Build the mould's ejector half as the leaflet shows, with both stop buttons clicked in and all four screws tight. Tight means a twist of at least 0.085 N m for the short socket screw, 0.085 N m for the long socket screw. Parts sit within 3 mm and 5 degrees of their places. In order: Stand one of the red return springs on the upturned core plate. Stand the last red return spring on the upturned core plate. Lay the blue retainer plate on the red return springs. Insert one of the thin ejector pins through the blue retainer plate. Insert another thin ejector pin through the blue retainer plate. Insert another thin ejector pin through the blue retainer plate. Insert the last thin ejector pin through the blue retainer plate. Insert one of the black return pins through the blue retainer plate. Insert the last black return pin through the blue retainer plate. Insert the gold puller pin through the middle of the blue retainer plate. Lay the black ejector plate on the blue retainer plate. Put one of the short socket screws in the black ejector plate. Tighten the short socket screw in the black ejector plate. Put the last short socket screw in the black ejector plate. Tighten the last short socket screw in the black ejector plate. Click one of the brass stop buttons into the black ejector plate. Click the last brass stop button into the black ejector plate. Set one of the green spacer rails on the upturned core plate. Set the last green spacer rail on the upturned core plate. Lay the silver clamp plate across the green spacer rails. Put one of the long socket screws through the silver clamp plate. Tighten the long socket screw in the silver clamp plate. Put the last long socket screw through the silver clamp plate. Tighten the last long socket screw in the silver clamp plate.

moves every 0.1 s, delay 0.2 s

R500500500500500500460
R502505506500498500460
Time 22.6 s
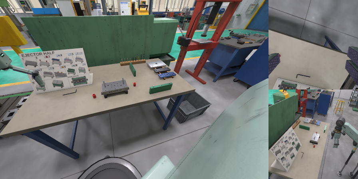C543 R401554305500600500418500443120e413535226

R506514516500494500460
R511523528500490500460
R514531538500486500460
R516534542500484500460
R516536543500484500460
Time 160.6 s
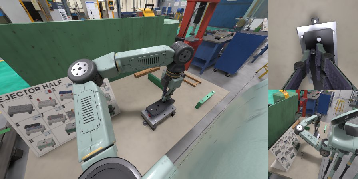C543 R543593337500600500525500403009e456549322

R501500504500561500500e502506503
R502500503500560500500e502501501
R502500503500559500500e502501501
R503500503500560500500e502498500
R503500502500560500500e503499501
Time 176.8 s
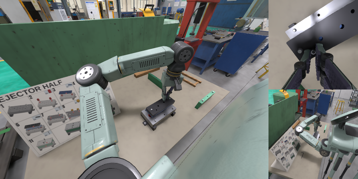C543 R545593339500600499400500501008e458554325

R499501500500475500500
R497500499500454500500e494479490
R497500498500442500500
R497499498500440500500
R498500498500440500500e496490494
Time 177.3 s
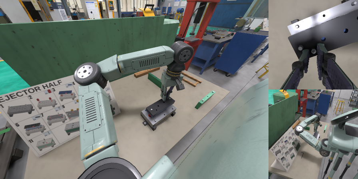C543 R544593339500600500409500459015e457547322

R498500497501441500500e497495496
R499500497500441500500e498501500
R499500497500440500500e498498498
R500500497500441500500e499502501
R501500497500445500500e500498499
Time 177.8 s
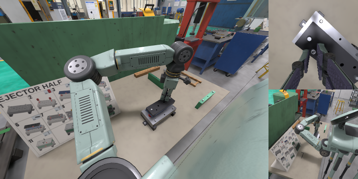C543 R543593338500600500493500400015e455544320

R501500498500464500500
R500500499500485500500
hold
hold
R500500500500501500493
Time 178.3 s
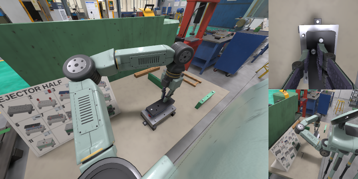C543 R543593337500600500554500416015e455542319

R500500500500505500500
R500500501500524500500
R500500503500545500500
R500501504500557500500
R500501504500558500497
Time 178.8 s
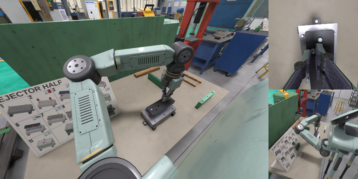C543 R543593337500600500533500406009e456546321

R501501504500560500500e503516507
R502501504500559500500e503505503
R503501503500560500500e502500501
R503501503500560500500e502499501
R503501502500560500500
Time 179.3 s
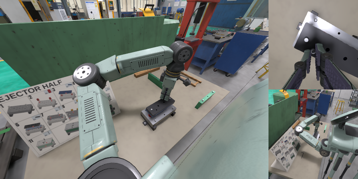C543 R544593339500600500434500425008e457552324

R503501501500555500500e502498500
R502501501500536499500
R501501501500514500507
R501501501500502500500
R500501500500495500500
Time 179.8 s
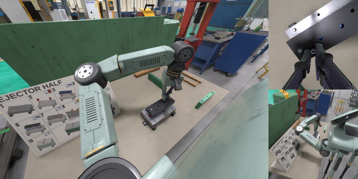C543 R545593339500600500400500500008e458552324

R498501500500475500500
R497500499501454500500
R497500499501442500500
R498500498500441500500
R498500498500440499500e496490494
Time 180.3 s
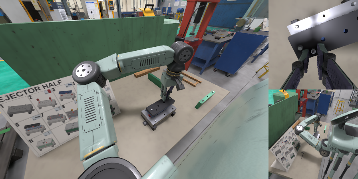C543 R544593339500600500409500459015e457546321

R498500497500441499500e497501499
R498500497500441500500e498502500
R499500497500440500500e500503501
R501499497500440500500e500498499
R501500497500444500500e501502501
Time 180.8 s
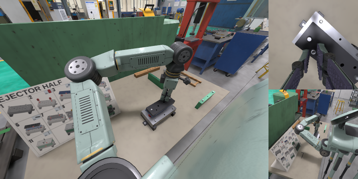C543 R543593338500600500492500400015e456544320

R501500498500464500500e501505503
hold
R500500500
hold
R500500500500500500493
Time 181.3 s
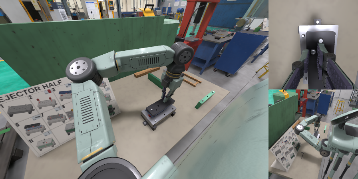C543 R544593337500600500554500416015e456545320

hold
R500500500500504500500
R499500501500524500500
R499500502500546500497
R499500503500557500500
R500500503500560500500e502514506
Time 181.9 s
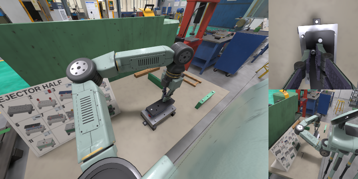C543 R543593337500600500534500406009e456549322

R500500503500559500500e502504502
R501500503500559500500e502498500
R502500503500559500500e503500501
R502500503500560500500e504504503
R503500502500560500500e503499501
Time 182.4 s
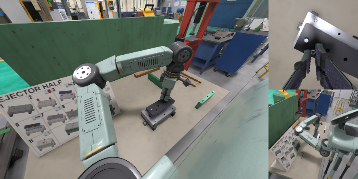C543 R544593338500600500434500425008e457552324

R503500502501557500500
R502500501501536500500
R501500501500513500506
hold
R500500501500495500500
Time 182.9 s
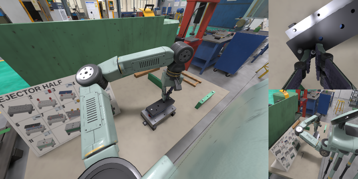C543 R545593339500600500400500500008e458554325

R499500500501475500500
R497500499501454500500
R497500498500443500500
R497500499500442500500
R498500498500441500500
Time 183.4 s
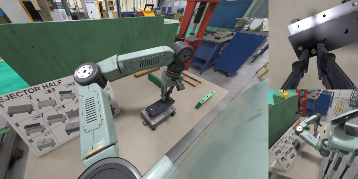C543 R544593339500600500409500458015e457549322

R498500497500440499500e496492495
R499500497500440499500e497501499
R499500497500439500500e499502500
R500500497500440500500e500503501
R501500497500444500500e500501501
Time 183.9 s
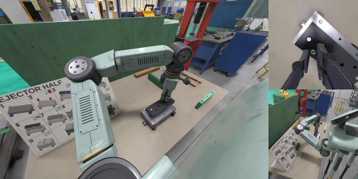C543 R543593338500600500492500400015e456544320

R501500498500463500500
hold
hold
hold
R500500500500500500493
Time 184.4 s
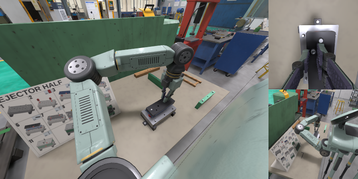C543 R543594337500600500554500416015e456544320

R500500500500504500500
R499500501500524500500
R499500503500546500500
R499500504500557500500
R500500504500559500497
R501500504500559500500e502509504
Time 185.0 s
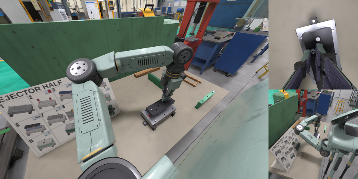C543 R543593337500600500513500401008e456550322

R501500504500560500500e503506503
R502500503500560500500e502498500
R502500503500559500500
R503500502500559500500e503497500
R503500502500555500500e502497500
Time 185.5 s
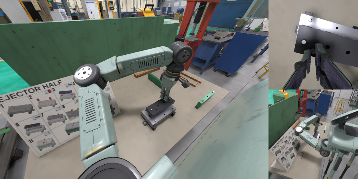C543 R544593339500600500419500441008e457553324

R502500501500536500500
R501500501500515500507
hold
R500500501501495500500
R499501500501475500500
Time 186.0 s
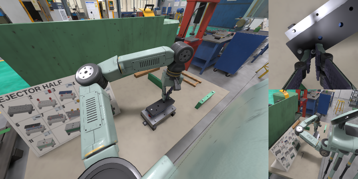C543 R545593339500600500400500501009e458553324

R497500499500454500500
R496500498500443500500
R497500498500440500500
R498500498500440500500e496490494
R498500498500441499500e497495496
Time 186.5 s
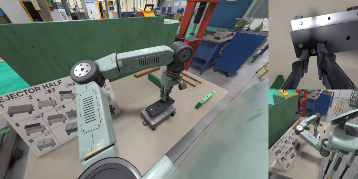C543 R544594339500600500420500440015e456545321

R499500497500440499500e498501499
R500500497500441500500e499500500
R501500496500441500500e501502501
R501500497500444500500e500494497
R500500498500464500500
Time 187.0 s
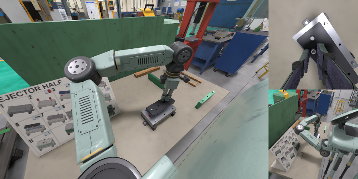C543 R543593338500600500514500401015e455544320

R500500499500485500500
hold
R500500500500500500500
R500500501500500500493
hold
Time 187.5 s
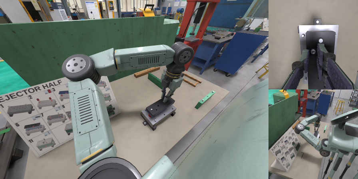C543 R543593337500600500554500416015e455542319

R500500500500505500500
R499500502500524500500
R499500503500545500497
R499500504500557500500
R500500504500559500500
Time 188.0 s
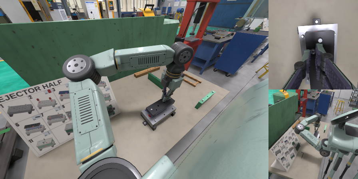C543 R543593337500600500533500406008e455546321

R500500504500560500500e503515507
R501500504501559500500e502506503
R501500504501560500500e503505503
R502500503500560500500e503499501
R502500503500559500500
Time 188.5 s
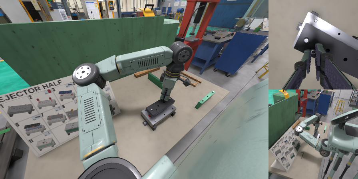C543 R544593339500600500434500425008e457553324

R503500502501556500500e503496500
R502500502501536500500e501493498
R501500502501513500507
hold
R500500501500496500500
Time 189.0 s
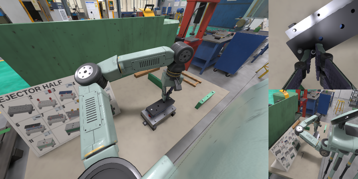C543 R545594339500600500400500500008e458552324

R498500499500476500500
R497500499500454500500
R497500499500442500500
R498500498500441500500e496485492
R498500498500440500500e497490494
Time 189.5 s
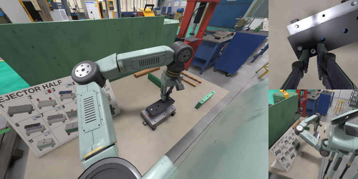C543 R544593339500600500409500459015e457546321

R498500497500441500500e497501499
R498500497500440500500e498498498
R500500497500440500500e498501500
R500500497500441500500e499499499
R501500497500445500500e500504502
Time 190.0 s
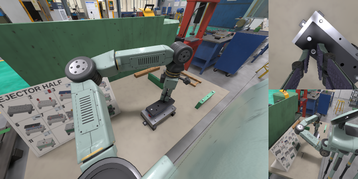C543 R543593338500600500493500400015e455544320

R501500498500464500500
R501500499
hold
hold
R500500500500500500493
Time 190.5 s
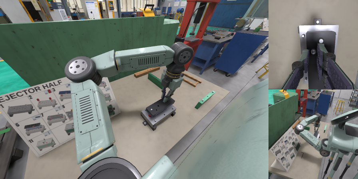C543 R543593337500600500554500416015e456544320

R500500500500504500500
R499500501500524500500e501513506
R499500503500546500500
R499500504500557500497
R500500504500560500500e502512505
R501500504500560500500e502506503
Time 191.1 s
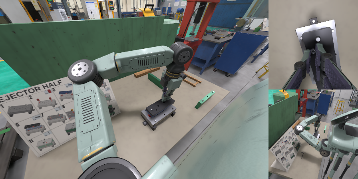C543 R543593337500600500514500401008e456551323

R501500503501559500500e502503502
R502500503501560500500e502500501
R502500503500559500500e502498500
R503500502500560500500e502497500
R503500502500556500500
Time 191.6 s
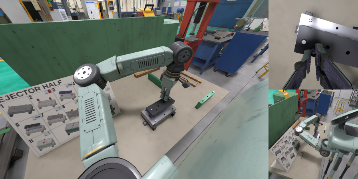C543 R544593339500600500420500441008e457552324

R502500501500536500500
R501500501500513500507
R500500501
R500500501501496500500
R499500500500477500500
